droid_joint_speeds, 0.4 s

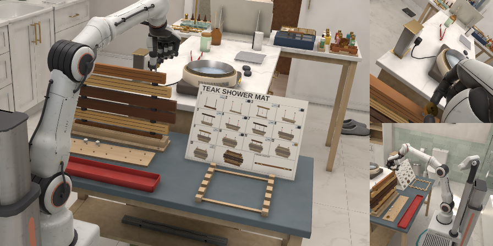R joints 13 14 67 -12 74 -36, 702 -93 329, 0 -1 -100, 100 2 0, 10, tips 25 44 154, 25 87 156, 9 64 89, -15 61 80, -31 59 72. Torso joints 284. Base. Camera -881 -625 856, 88 23 -41, 28 -96 7

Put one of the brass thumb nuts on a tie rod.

[0.00, -0.01, 0.07, 0.03, -0.07, 0.01, 1.00, 0.000, 0.000, 0.000, 0.000, 0.000, 0.000, 0.000, 0.000, 0.000, 0.000, 0.000, 0.000, 0.000, 0.000, 0.000, 0.000, 0.000, 0.000, 0.000]
